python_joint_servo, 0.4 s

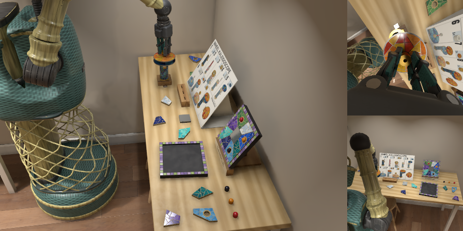R joints 161 -15 23 108 8 -48 150, 623 72 1006, 1 1 -100, 78 -62 0, 25. Torso joints 523. Camera 607 -1490 1808, 3 78 -62, 100 -4 0
arm.servo_j([2.804, -0.261, 0.396, 1.891, 0.133, -0.829, 2.617])
arm.gripper.move(0.025)
torso.move(0.523)

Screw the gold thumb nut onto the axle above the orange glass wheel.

arm.servo_j([2.795, -0.255, 0.402, 1.887, 0.120, -0.835, 2.709])
arm.gripper.move(0.000)
